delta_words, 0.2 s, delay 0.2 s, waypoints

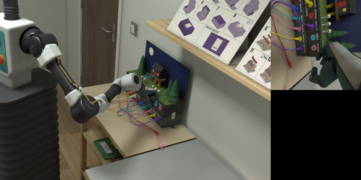R 164 914 1522, 50 84 -23, 40 2 92, 11, tips 17 29 107, 18 65 108, 6 44 74, -10 40 66, -21 39 59. Base. Camera 1067, 4 47 88, 100 -8 0

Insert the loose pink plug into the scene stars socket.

R right 40 down 20 near 80 tipnear 1 cw 33 tipright 1 open 1t500501500i499500500m500500500r500500501l500500500 B501500500
